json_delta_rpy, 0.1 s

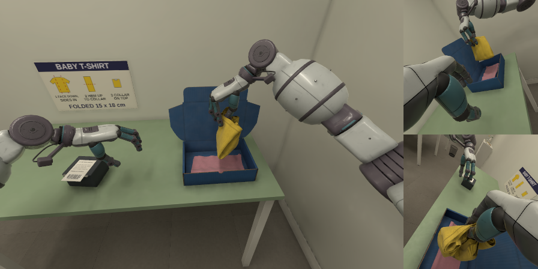R 792 -135 1047, 0 0 -100, 15 99 0, 0, tips 19 48 154, 31 63 155, 5 65 155. L 723 216 969, 19 -37 -91, -42 80 -42, 69, tips 22 -13 153, 30 -103 154, 6 -103 154. Base. Head -5 35. Camera 232 -8 1382, 82 -7 -57, -9 -100 0

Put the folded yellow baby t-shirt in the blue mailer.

{"right": {"position": {"x": 1.6, "y": -4.3, "z": -1.6}, "rotation": {"roll": -0.5, "pitch": 0.0, "yaw": 0.0}}}
